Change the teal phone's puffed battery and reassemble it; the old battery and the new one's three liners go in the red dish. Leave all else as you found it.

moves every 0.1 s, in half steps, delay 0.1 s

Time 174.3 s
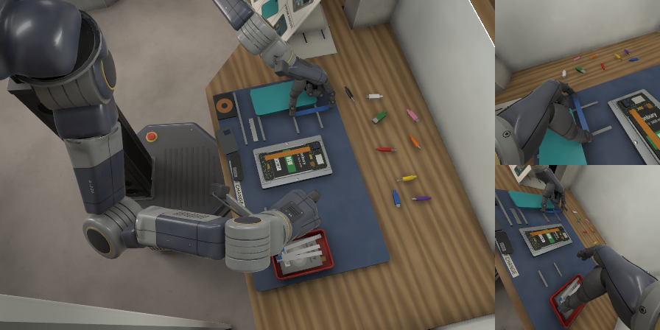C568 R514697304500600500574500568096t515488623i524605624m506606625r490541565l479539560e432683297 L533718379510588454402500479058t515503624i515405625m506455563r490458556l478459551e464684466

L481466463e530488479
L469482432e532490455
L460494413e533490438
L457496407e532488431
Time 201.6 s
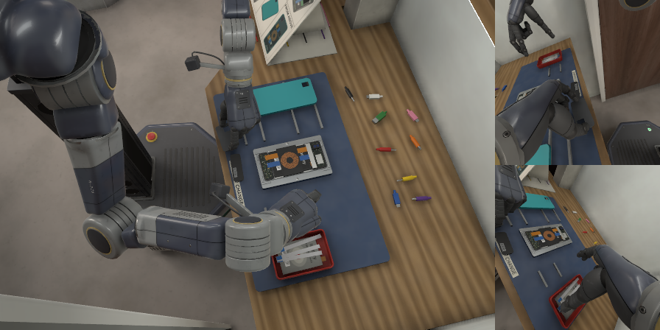C568 R514697304500600500574500568096t515488623i524605624m506606625r490541565l479539560e432683297 L482715360471595490466500594033t515486624i516420625m506455562r490457556l478458551e489659468

L573484483500506500500e521474473
L588494481500506500500e519482464
L595498480500506500500e514494458
L595498480499508499500e511500450
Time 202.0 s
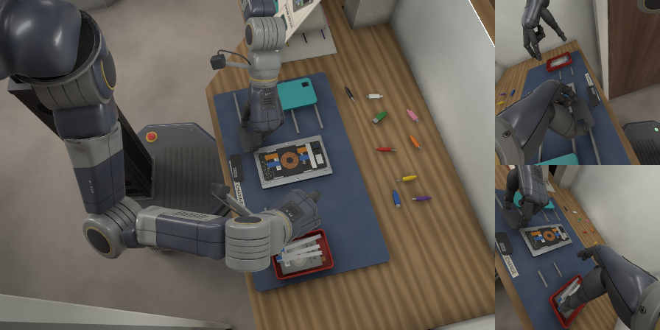C568 R514697304500600500574500568096t515488623i524605624m506606625r490541565l479539560e432683298 L497711356471595491470499595033t515486624i516420625m506455562r489457556l478458551e493654463

L595498480499508499500e510498443
L595498480499506499500e510494433
L593498481499506499500e509490423
L586500482500506500500e505482415
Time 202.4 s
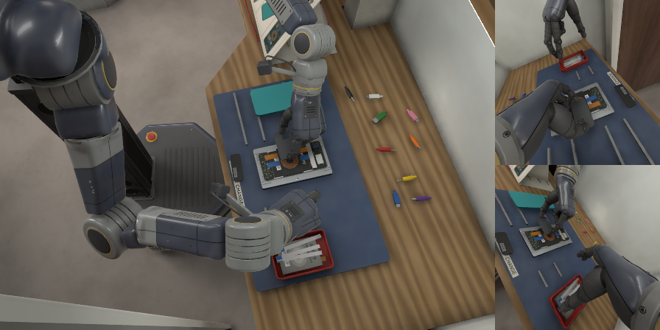C568 R514697304500600500574500568096t515488623i524605624m506606625r490541565l479539560e432683297 L519711351470595493475500597033t515486624i516420625m506455562r489457556l478458551e496653450

L562506488
L537512494500502497500
L517510501
hold
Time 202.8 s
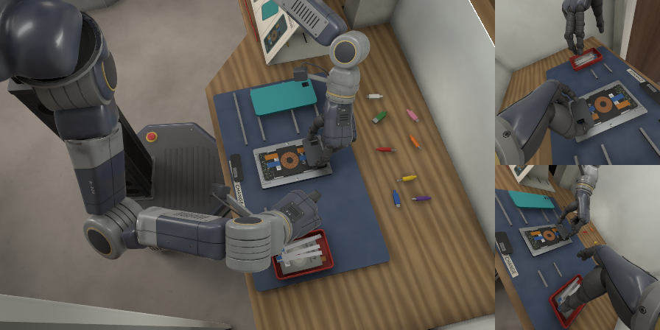C568 R514697303500600500574500568096t515488623i524605624m506606625r490541565l479539560e432683297 L533713348469595494479500598033t515486624i516420625m506455562r489457556l478458551e496650435

hold
hold
L500506500500498500500
L499510499500496500500
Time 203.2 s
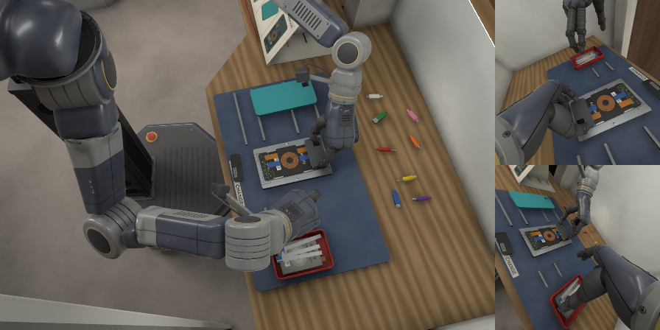C568 R514697304500600500574500568096t515488623i524605624m506606625r490541565l479539560e432683298 L534713348470595494479500598033t515486624i516420625m506455562r489457556l478458551e496650434

L497510500
L499508501
L499508501
L498508504
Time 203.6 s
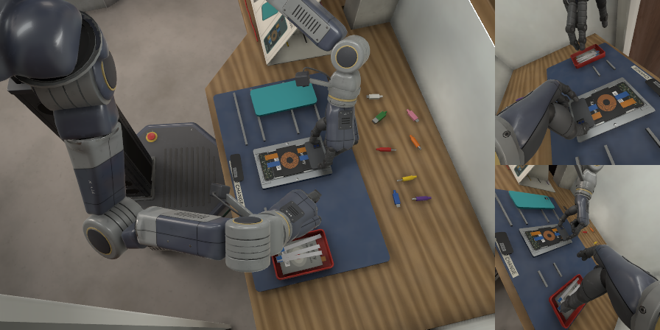C568 R514697304500600500574500568096t515488623i524605624m506606625r490541565l479539560e432683297 L534715347470595493477500597033t515486624i516421625m506455562r489457556l478458551e495651433

L498514504
L500518503
L498522504
L500524506
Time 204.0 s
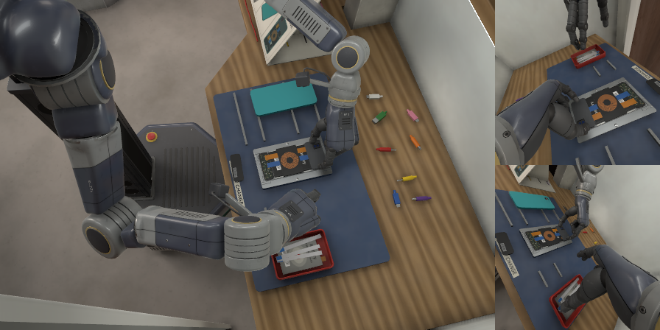C568 R514697304500600500574500568096t515488623i524605624m506606625r490541565l479539560e432683298 L534716347470595493477500597033t516487624i516422625m506455562r489457556l478458551e495651431

hold
hold
L497516505i500515498
L497510505t499486499i499510499m500500503r500501502l500501501
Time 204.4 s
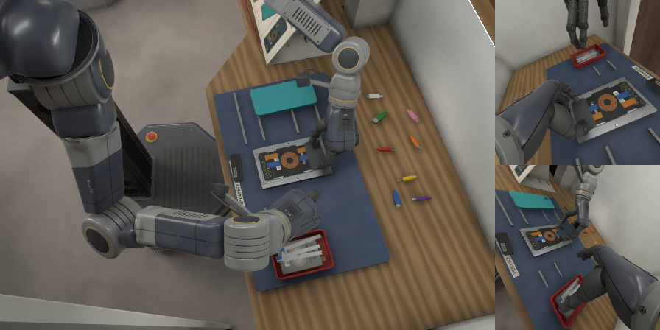C568 R514697304500600500574500568096t515488623i524605624m506606625r490541565l479539560e433683297 L534716347470595493478501597034t517487624i517422625m506455562r489457556l478458551e494651430

L497506505t499495500i499501500m500501506r500501503l501501503
L497502505t498502500i498495500m500501510r500502508l501503506
L497500505t498503500i498494500m500501508r500501505l501502507
L496496504t498504500i498494500m500500506
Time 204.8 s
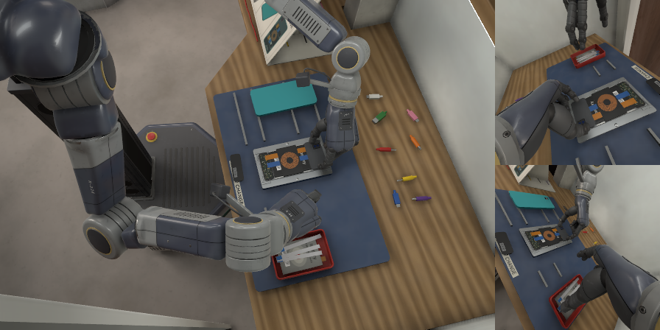C568 R514697304500600500574500568096t515488623i524605624m506606625r490541565l479539560e433683297 L534716347470595493478500597033t516487624i516421625m506456569r490459560l478460554e495652432

L496494504t498505500i499494500r500500502l500500502
L497490503i500498500l500500501
L497484503t500501500i500501500r500500502
L493482501t501499500r500500502
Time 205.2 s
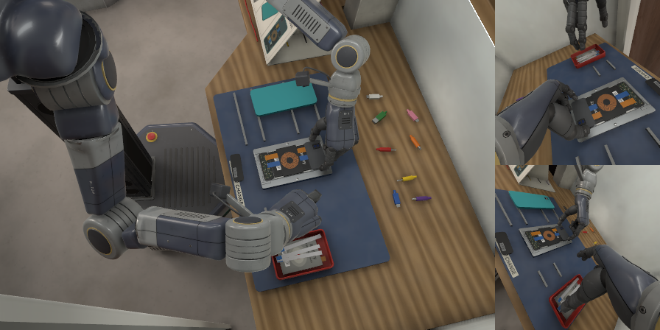C568 R514697304500600500574500568096t515488623i524605624m506606625r490541565l479539560e432683297 L534715347470595493477500597041t514491624i515414625m506456574r490459564l478461559e495651433

L477488499
L456494496
L432498493e500506543
L415498492
